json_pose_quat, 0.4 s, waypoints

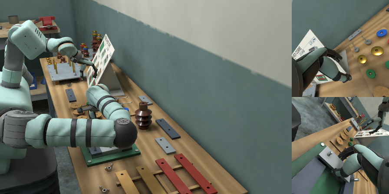R 399 51 849, 3 2 -100, 2 100 2, 34, tips 12 14 104, 18 60 105, 4 61 106. L 455 365 951, 0 0 -100, -97 -25 0, 53, tips 13 -6 104, 18 -72 105, 4 -72 105. Base. Camera 170 -1143 1493, 34 85 -40, 93 -37 -2
{"right": {"position": [0.399, 0.051, 0.849], "rotation": [0.015, 0.010, 1.000, 0.009], "gripper": 0.034, "thumb": [0.012, 0.014, 0.104], "index": [0.018, 0.060, 0.105], "middle": [0.004, 0.061, 0.106]}, "left": {"position": [0.455, 0.365, 0.951], "rotation": [0.000, -0.790, 0.613, -0.002], "gripper": 0.053, "thumb": [0.013, -0.006, 0.104], "index": [0.018, -0.072, 0.105], "middle": [0.004, -0.072, 0.105]}, "base": [0.000, 0.000, 0.000]}

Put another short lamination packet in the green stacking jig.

{"right": {"position": [0.399, 0.052, 0.835], "rotation": [0.017, 0.009, 1.000, 0.008], "gripper": 0.019, "thumb": [0.015, 0.040, 0.097], "index": [0.017, 0.043, 0.100], "middle": [0.003, 0.051, 0.102]}, "left": {"position": [0.454, 0.365, 0.951], "gripper": 0.054, "thumb": [0.013, -0.006, 0.105], "index": [0.018, -0.071, 0.105]}}
